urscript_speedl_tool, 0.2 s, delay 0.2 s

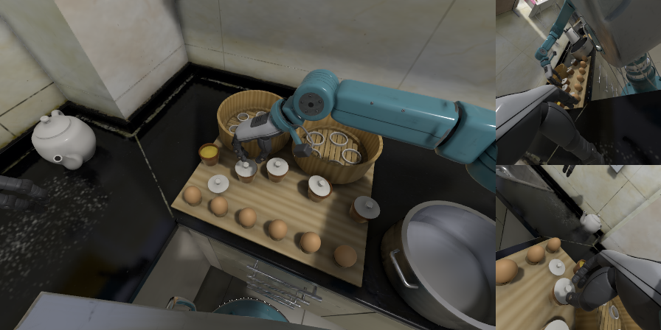R 9 427 329, -1 100 0, -96 -1 29, 20, tips 15 29 124, 21 65 126, 4 65 126. L -391 324 138, 0 100 1, -97 1 -26, 96, tips 15 12 123, 21 -106 124, 4 -106 125. Base. Head 6 54. Camera 535, 0 81 58, 100 0 0

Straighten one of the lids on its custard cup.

speedl(in_tool([0.003, -0.221, -0.013, -0.30, 0.03, 0.00]), a=5) # right
rq_move(201) # right
set_thumb([0.000, 0.000, 0.000]) # right
set_index([0.000, 0.000, 0.000]) # right
set_middle([0.000, 0.000, 0.000]) # right
speedl(in_tool([0.000, 0.000, 0.000, 0.00, 0.00, 0.00]), a=5) # left
rq_move(0) # left
set_thumb([0.000, 0.000, 0.000]) # left
set_index([0.000, 0.000, 0.000]) # left
set_middle([0.000, 0.000, 0.000]) # left
set_base([0.000, 0.000, 0.00])
set_head([0.00, 0.00])
